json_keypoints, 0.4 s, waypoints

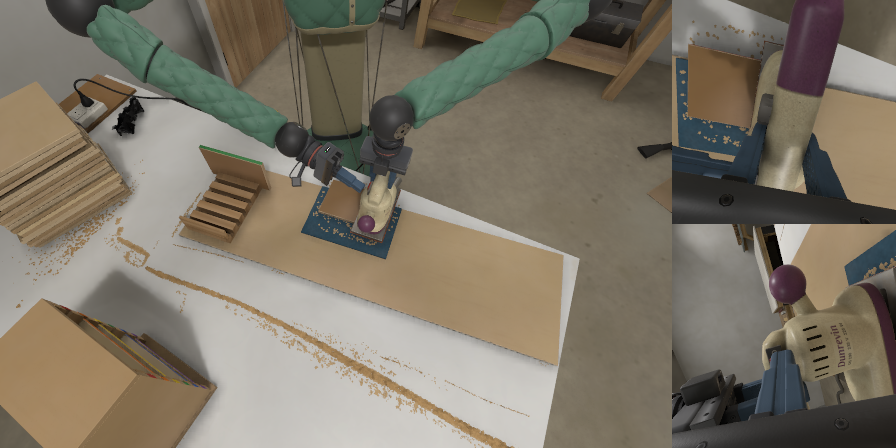R 807 0 970, 61 76 -23, -14 -18 -97, 0. L 790 61 962, 0 0 -100, 44 90 0, 34. Base. Camera 1306 -76 1669, -49 1 -87, 8 100 -3
{"right": {"points": [733.8, -91.0, 997.5, 808.7, 1.6, 979.8, 805.8, -1.9, 960.3]}, "left": {"points": [790.1, 61.4, 1082.4, 801.9, 85.7, 962.4, 777.9, 36.9, 962.5]}, "base": [0.0, 0.0, 0.000]}

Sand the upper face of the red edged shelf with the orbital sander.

{"right": {"points": [742.6, -79.7, 1000.8, 817.4, 13.2, 983.8, 814.6, 9.7, 964.3]}, "left": {"points": [790.4, 61.5, 1074.2, 800.1, 81.6, 954.3, 780.5, 41.8, 954.2]}, "base": [0.1, -0.1, -0.001]}
